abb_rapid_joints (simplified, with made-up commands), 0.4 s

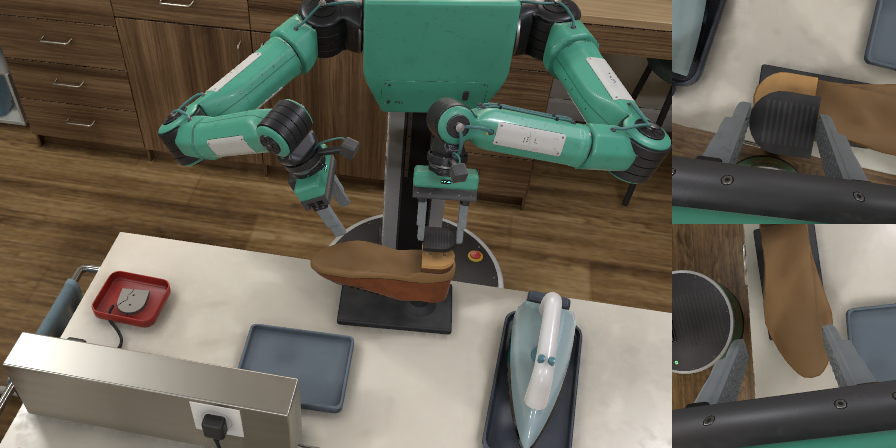R joints 72 42 -46 99 -84 101 -32, 598 -195 228, 3 44 -90, 100 -6 0, 67. L joints 86 17 -73 101 65 -100 -106, 606 -14 191, 42 -3 -91, -8 -100 0, 58. Torso joints 621. Camera 1578 -158 1180, -71 -3 -71, -4 100 -1
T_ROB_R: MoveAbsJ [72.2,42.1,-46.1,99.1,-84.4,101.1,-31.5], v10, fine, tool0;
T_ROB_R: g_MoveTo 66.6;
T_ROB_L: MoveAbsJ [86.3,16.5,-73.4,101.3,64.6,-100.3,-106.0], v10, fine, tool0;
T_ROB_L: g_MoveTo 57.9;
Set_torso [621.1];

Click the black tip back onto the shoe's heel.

T_ROB_R: MoveAbsJ [72.4,41.8,-46.2,99.0,-84.5,101.2,-31.3], v10, fine, tool0;
T_ROB_L: MoveAbsJ [86.3,16.5,-73.4,101.4,64.6,-100.3,-105.9], v10, fine, tool0;
T_ROB_L: g_MoveTo 47.2;
